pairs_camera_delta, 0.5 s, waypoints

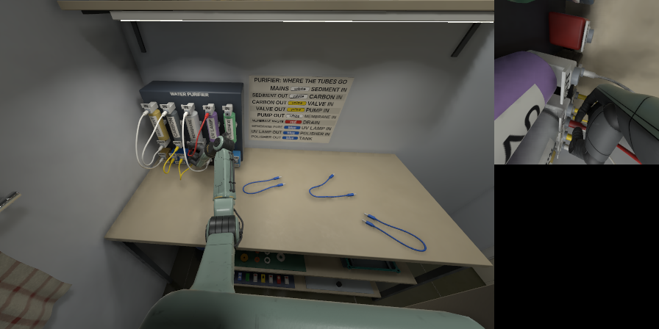R -299 -74 875, -88 -35 32, -8 77 63, 3, tips 19 39 128, 24 69 131, 8 54 76, -13 52 68. Base. Head -86 43. Camera 690, 0 -73 -68

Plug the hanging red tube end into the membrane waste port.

position x=-1 y=+1 z=+0 rotation rx=-0.1 ry=-0.3 rz=+0.2 grip=+16 thumb thumb_x=+4 thumb_y=-9 thumb_z=+1 index index_x=-2 index_y=+13 index_z=+0 middle middle_x=+0 middle_y=-1 middle_z=+13 ring ring_x=+0 ring_y=-3 ring_z=+11 | base forward=+0 left=+0 turn_left=+0.0
